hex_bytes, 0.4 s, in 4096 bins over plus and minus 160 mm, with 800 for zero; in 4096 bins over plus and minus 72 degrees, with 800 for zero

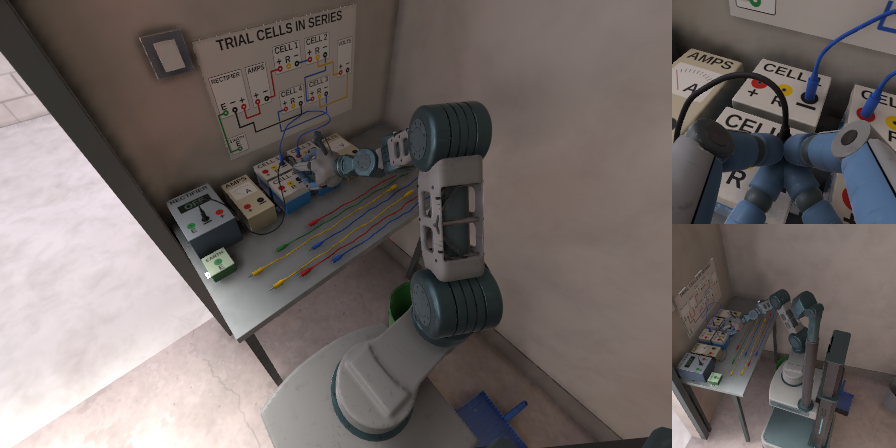R -104 572 690, -73 48 48, 68 57 46, 2, tips 0 -13 155, 13 0 156, 0 8 154, -8 0 154. Base. Head -34 50. Camera 695, 0 77 64, 100 0 0

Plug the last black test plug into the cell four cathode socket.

7D482481F8067FE80AFFF800800800800800800800800800800800800800800800800800
